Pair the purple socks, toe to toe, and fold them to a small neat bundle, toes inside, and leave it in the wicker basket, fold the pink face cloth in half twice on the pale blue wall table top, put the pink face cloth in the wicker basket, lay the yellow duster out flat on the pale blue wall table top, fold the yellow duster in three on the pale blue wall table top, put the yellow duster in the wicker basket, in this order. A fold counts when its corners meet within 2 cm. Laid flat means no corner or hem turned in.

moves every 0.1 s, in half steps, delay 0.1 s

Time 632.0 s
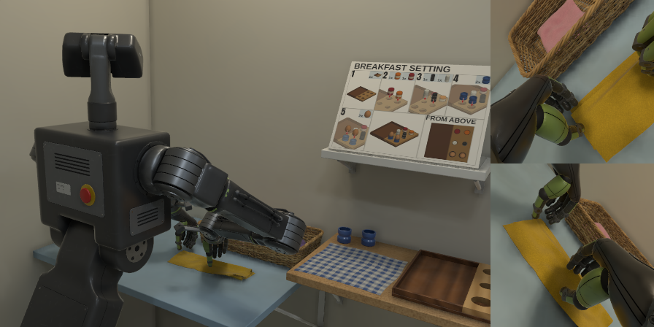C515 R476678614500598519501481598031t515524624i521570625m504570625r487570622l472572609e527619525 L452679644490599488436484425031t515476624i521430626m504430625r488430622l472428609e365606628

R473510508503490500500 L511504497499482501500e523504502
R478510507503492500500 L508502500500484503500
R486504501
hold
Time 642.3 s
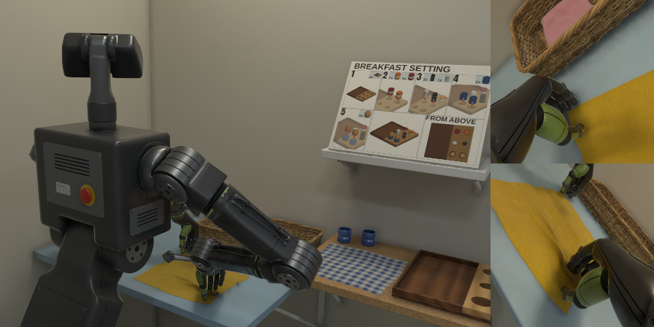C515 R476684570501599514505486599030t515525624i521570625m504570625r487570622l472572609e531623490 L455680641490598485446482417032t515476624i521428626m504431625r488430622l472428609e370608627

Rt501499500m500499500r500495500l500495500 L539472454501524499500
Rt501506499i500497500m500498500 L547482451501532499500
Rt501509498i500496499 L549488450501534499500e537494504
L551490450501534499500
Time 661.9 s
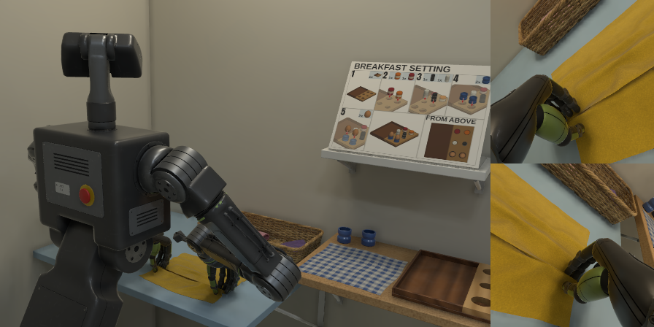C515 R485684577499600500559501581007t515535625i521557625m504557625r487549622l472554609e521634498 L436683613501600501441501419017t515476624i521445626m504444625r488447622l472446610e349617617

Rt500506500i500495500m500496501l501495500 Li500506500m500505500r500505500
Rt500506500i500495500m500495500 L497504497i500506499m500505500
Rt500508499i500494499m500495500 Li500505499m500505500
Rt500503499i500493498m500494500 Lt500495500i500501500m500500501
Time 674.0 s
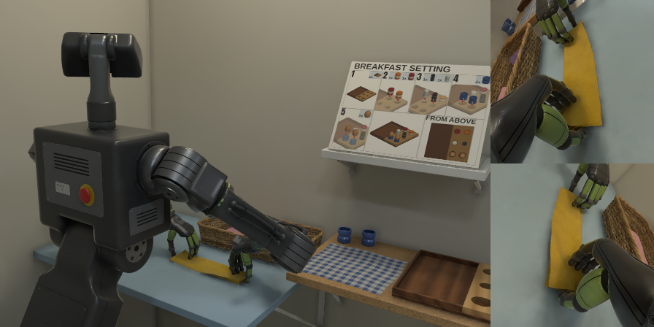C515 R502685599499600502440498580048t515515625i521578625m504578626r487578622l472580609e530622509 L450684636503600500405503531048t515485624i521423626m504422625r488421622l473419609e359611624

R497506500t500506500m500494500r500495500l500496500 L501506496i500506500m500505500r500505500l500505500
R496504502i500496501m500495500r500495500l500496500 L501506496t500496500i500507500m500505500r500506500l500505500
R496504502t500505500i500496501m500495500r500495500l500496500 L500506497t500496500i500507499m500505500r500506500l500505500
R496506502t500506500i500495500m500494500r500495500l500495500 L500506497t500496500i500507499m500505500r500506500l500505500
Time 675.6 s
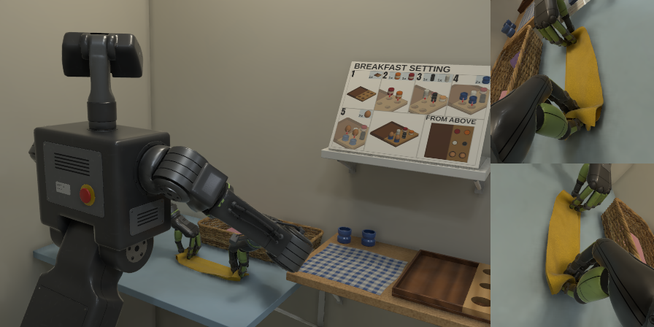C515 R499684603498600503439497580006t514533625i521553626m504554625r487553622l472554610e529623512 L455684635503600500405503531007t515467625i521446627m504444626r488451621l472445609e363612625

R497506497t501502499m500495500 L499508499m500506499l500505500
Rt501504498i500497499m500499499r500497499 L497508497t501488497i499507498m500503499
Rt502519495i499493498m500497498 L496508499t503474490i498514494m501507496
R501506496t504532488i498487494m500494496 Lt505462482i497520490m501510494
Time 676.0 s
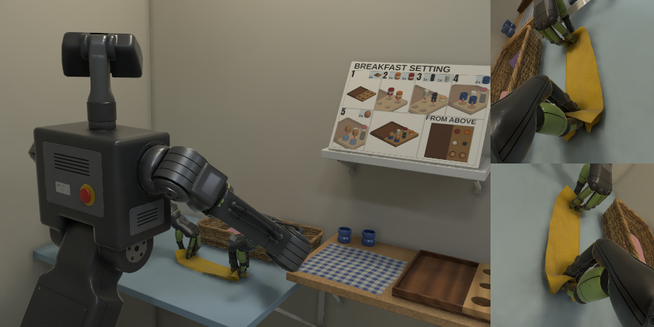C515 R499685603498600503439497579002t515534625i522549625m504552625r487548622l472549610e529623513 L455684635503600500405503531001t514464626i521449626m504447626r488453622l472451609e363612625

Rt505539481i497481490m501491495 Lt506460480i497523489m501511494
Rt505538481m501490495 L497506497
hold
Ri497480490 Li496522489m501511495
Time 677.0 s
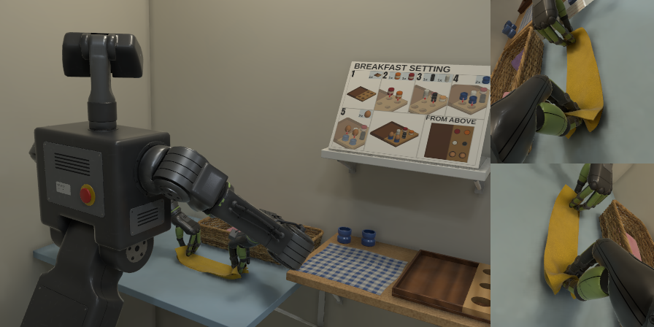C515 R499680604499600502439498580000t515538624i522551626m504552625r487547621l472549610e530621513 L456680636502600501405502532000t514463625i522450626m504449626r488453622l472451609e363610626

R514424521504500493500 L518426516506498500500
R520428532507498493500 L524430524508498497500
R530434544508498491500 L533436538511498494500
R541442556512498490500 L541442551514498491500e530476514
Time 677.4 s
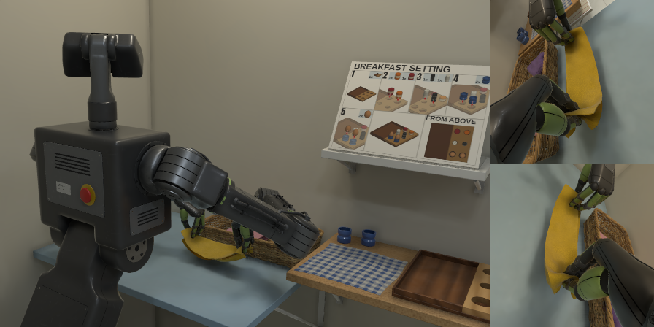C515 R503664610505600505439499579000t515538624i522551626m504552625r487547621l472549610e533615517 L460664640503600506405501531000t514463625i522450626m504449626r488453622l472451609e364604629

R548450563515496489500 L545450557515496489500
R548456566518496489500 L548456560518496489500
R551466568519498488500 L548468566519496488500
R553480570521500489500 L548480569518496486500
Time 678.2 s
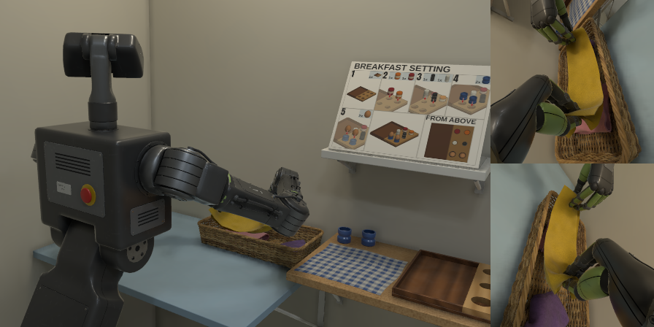C515 R528652642520593531436489576000t515538624i522551626m504552625r487547621l472549610e526609537 L483653671520593530404512527000t514463625i522450626m504449626r488453622l472451609e386603629

R519506523 L515506525508498494500
L503500506
L497496497503500500500
R498498496501500499500
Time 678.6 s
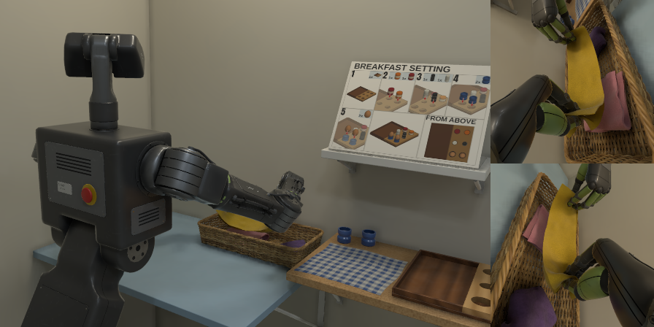C515 R531654647523591535436487576000t515538624i522551626m504552625r487547621l472549610e524609540 L487654676523591534405514527000t514463625i522450626m504449626r488453622l472451609e390604628

hold
hold
R497498497
hold
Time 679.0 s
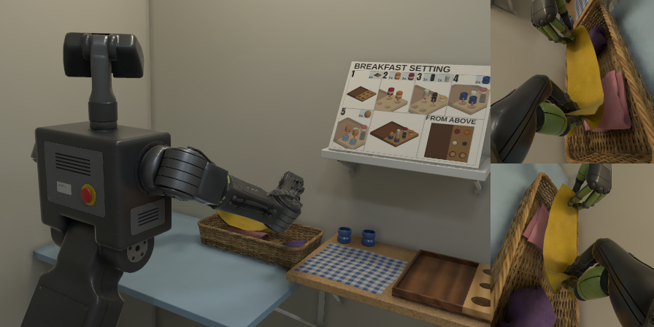C515 R531654647524591535436487576000t515538624i522551626m504552625r487547621l472549610e524609540 L487654676523591535405513527000t514463625i522450626m504449626r488453622l472451609e390604628

hold
hold
hold
R500500497 L500500497
R499516499 L500516497
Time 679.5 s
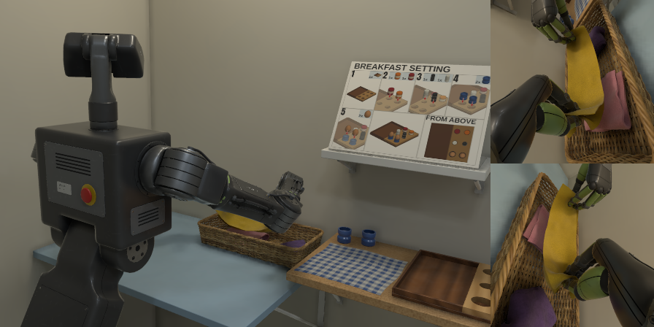C515 R531654647524591535436487576000t515538624i522551626m504552625r487547621l472549610e524609540 L487654676523591535405513527000t514463625i522450626m504449626r488453622l472451609e389604628

R499532499 L500532497501500499500e514512494
R499544499501500501500 L499542499
R499548499 L499546499
R496550499 L500548497
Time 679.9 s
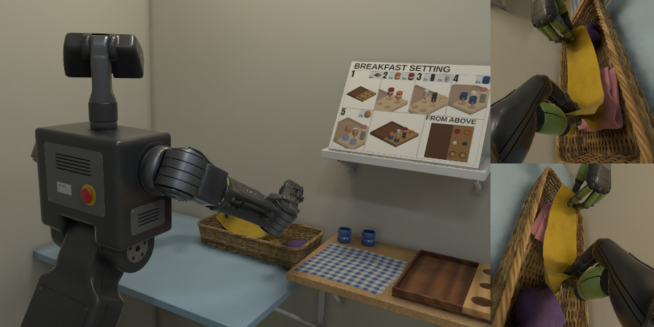C515 R531664648523591536436486576000t515538624i522551626m504552625r487547621l472549610e521613541 L487664676523591535405514528000t514463625i522450626m504449626r488453622l472451609e392607626

R497548497 L498548496
R497542497 L498540496501498499500
R499530499 L497532497
R497514497501502499500 L499514499
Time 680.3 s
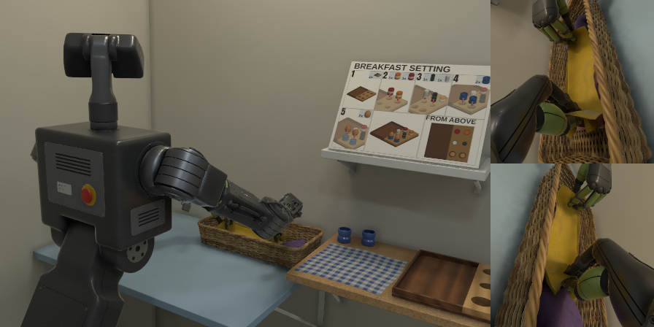C515 R531673648523591536436486576000t515538624i522551626m504552625r487547621l472549610e516615544 L487673676524590535405515527000t514463625i522450626m504449626r488453622l472451609e396612623

L498502496501500501500
hold
hold
hold
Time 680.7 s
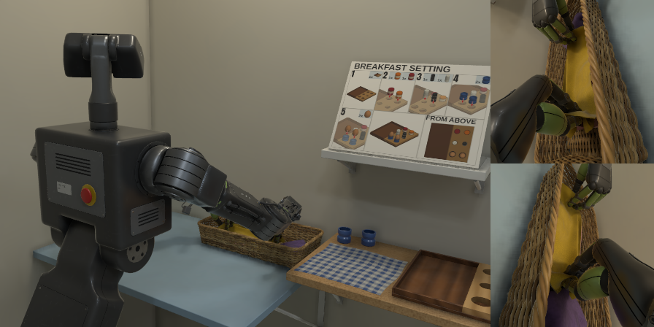C515 R531674648523590536437486576000t515538624i522551626m504552625r487547621l472549610e516616544 L487674676523590536405514527000t514463625i522450626m504449626r488453622l472451609e396612623

hold
hold
R498494496 L497496494
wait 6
R500496494t504531485i498483492m500494496r500503501l499503501 L496494499t505467484i497517492m501507496r499497500l499497501
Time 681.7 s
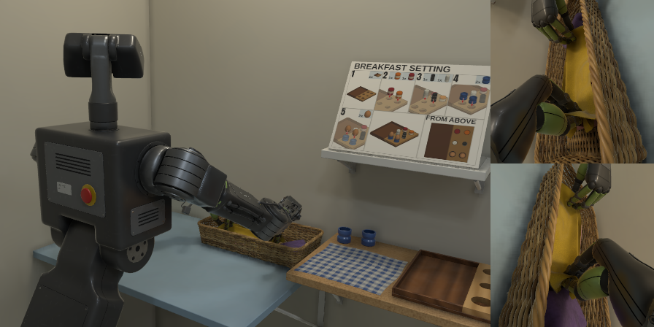C515 R531674648523590536437486576000t515538624i522551626m504552625r487547621l472549610e516616543 L487674676523590536405514527000t514463625i522450626m504449626r488453622l472451609e396612623

R503494494t501508496i499502499m499509500r500512502l497513502 L494492500t502490495i499497500m500491500r499486502l497486503
R504494493t500480501i500525501m499525501r497531501l498527502 L494492500t501517500i500473502m500476501r498469501l498472502
R504492493t501470501i502528500m500528501r500533500l501533499 L493494499t501531500i500470500m500473500r499471500l502472500
R504492493t501468501i501524499m501521500r501522499e504490504 L493492499t500533501i499473499m500480499r501481499l503477497
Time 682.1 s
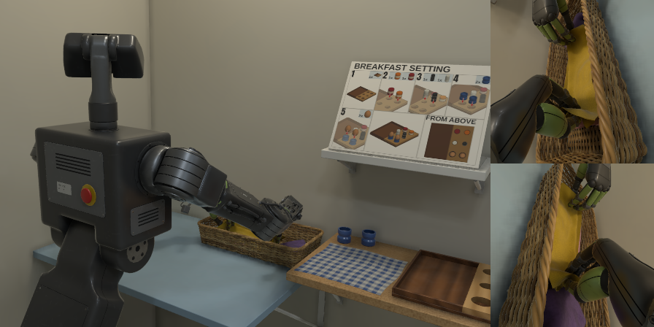C515 R532673647523590536437486576033t515525625i521571627m503573626r485574623l470574612e517616543 L486673677523590536405514527031t515474625i522429628m504428626r486427623l470426612e395612623

R504490493t500484499i500514498m501512499r502510499 L493490499t500517500m500488499r502490498l502489498
R502476491t500495499i500506499m500505499r501504499l501504499 L491476498i499495499r501494499l501494498
R499460489m500502500l501502499 L490462496
R501442484 L488444492t500499500r500498500
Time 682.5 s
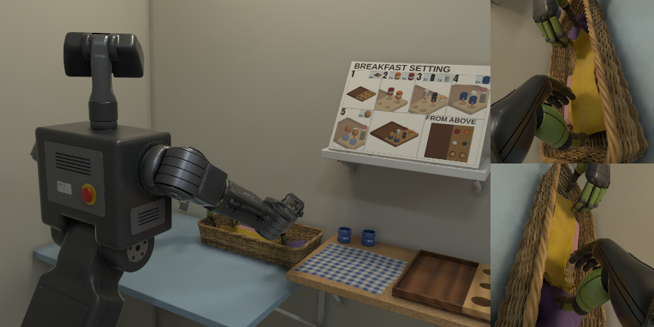C515 R533669646524590536437486576060t515509624i521584625m504584625r487585622l472586609e520614540 L484669677523590536405514527061t515492625i521416626m504416625r487416622l472414609e391610625

R501432482 L485432489499500499500e464468521
R499430477500500503500 L482428487497500500500
R496432469497504506500 L478430483494496500500
R494436456493512507500 L466436472490488502500
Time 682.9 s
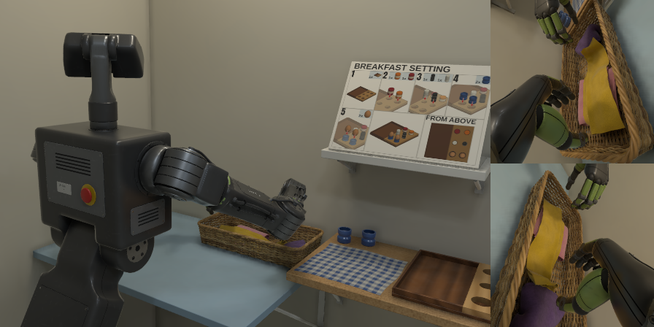C515 R533656642523591536438485577060t515509624i521584625m504584625r487585622l472587609e526612535 L481656675523591535405514526060t515491625i521416626m504416625r487415622l473413609e384605629

R492442441491518510500 L454442461486482503500
R488454427488524513500 L445454453482476505500
R485466419487528518500e534484439 L441466446479472505500
R485472419485530519500 L439474445476470505500
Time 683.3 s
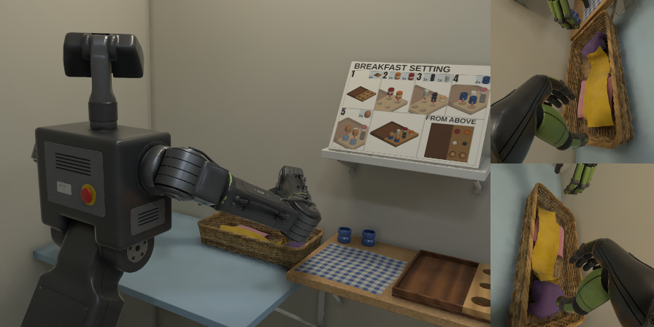C515 R530645628520595526451487586060t515509624i521584625m504584625r487585622l472587609e534608523 L470645667515595529401513509060t515491625i521416626m504416625r487415622l473413609e370598631

R485476419484530518500 L439476445476470505500
R486478417484530518500 L440476448476470505500
R488476418485530519500 L440474448476470505500
R486474420485530519500 L440474448476470505500
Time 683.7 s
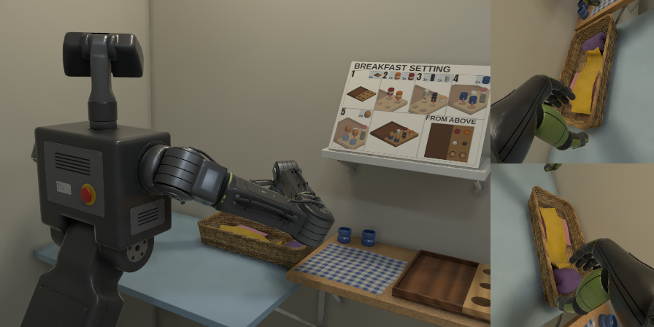C515 R527640610511599512474491596060t515509624i521584625m504584625r487585622l472587609e540605509 L456640656506599515402509484060t515491625i521416626m504416625r487415622l473413609e356593630

R487478423484528518500 L441478449478470507500
R490482437487522515500 L454482458482476505500
R494488456491516510500 L469486472487484505500
R496492478 L484492485493492502500
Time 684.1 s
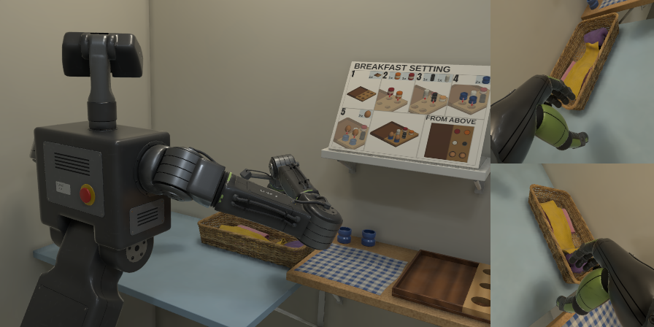C515 R524635595501600502494498600060t515509624i521584625m504584625r487585622l472587609e542602498 L444635646501600502407502464060t515491625i521416626m504416625r487415622l473413609e345590627

hold
hold
hold
R499498499
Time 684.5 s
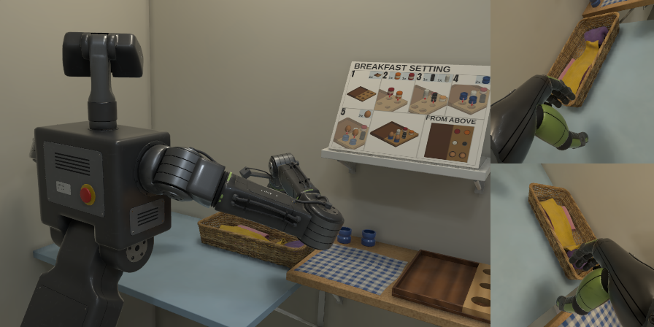C515 R523635593500600500496500600060t515509624i521584625m504584625r487585622l472587609e543602497 L443635645501600500407501462060t515491625i521416626m504416625r487415622l473413609e344590626

hold
R499500499
hold
hold
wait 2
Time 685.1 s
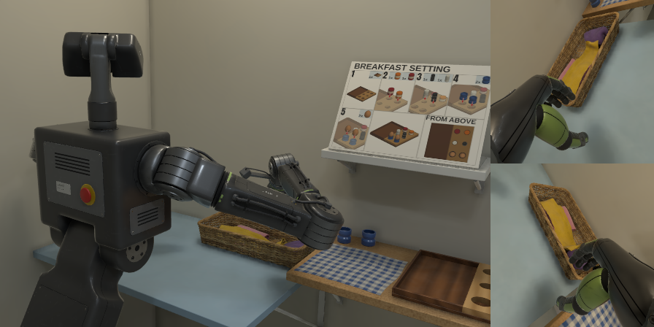C515 R523635593500600500496500600060t515509624i521584625m504584625r487585622l472587609e543602497 L443635645501600500407501462060t515491625i521416626m504416625r487415622l473413609e344590626

hold
hold
hold
hold
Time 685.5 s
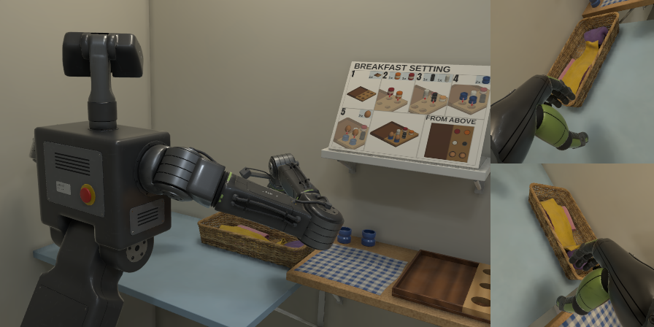C515 R523635593500600500496500600060t515509624i521584625m504584625r487585622l472587609e543602497 L443635645501600500407501462060t515491625i521416626m504416625r487415622l473413609e344590626

hold
hold
hold
hold
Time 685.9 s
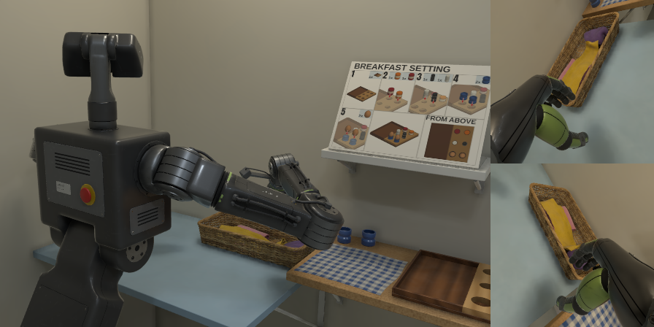C515 R523635593500600500496500600060t515509624i521584625m504584625r487585622l472587609e543602497 L443635645501600500407501462060t515491625i521416626m504416625r487415622l473413609e344590626

done
